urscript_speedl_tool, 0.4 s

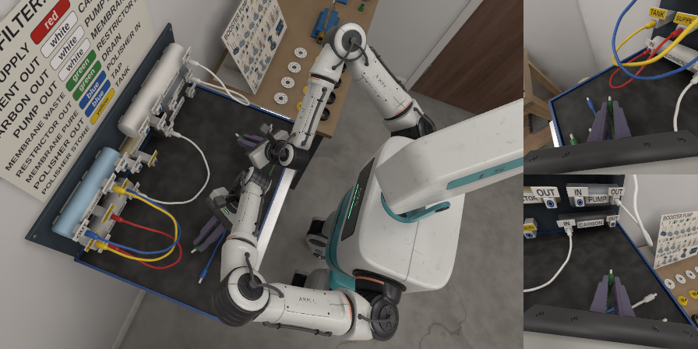R 39 967 504, -47 71 53, 75 0 66, 12. L -75 967 177, -53 71 -46, -66 0 75, 11. Base. Camera 1030, 9 92 37, 100 -10 0

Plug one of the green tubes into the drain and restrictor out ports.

speedl(in_tool([0.064, -0.011, -0.010, 0.20, 0.00, -0.21]), a=5) # right
rq_move(255) # right
speedl(in_tool([-0.011, 0.103, -0.046, -0.52, 0.00, 0.52]), a=5) # left
rq_move(254) # left
set_base([0.000, 0.000, 0.000])
